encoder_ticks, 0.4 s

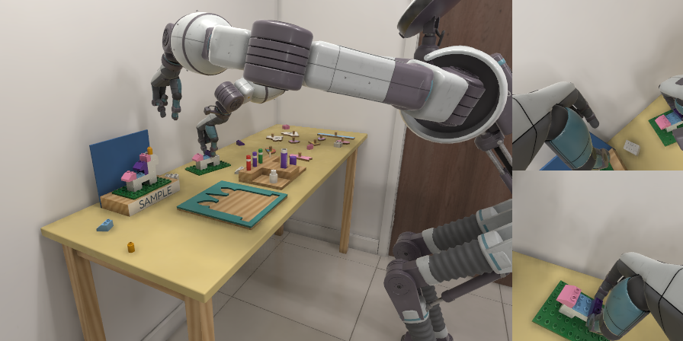R joints 134 5 -108 73 -115 74 -87, 901 143 69, -1 0 -100, 95 -30 -1, 13, tips 21 34 153, 23 81 155, 9 55 79. L joints 147 54 -105 85 88 -59 23, 900 349 256, 0 1 -100, -98 18 0, 26, tips 21 -26 153, 22 -90 155, 9 -54 93. Torso joints 282. Base. Camera 91 1189 461, 46 -82 -34, -87 -49 -1
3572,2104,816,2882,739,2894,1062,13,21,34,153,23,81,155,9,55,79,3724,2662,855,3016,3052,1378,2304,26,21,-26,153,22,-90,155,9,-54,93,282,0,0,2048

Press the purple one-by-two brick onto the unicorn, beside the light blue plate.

3565,2103,813,2878,734,2889,1064,0,25,63,143,28,54,145,9,55,79,3723,2661,855,3014,3053,1379,2303,26,21,-26,153,21,-90,155,9,-54,92,282,0,0,2048
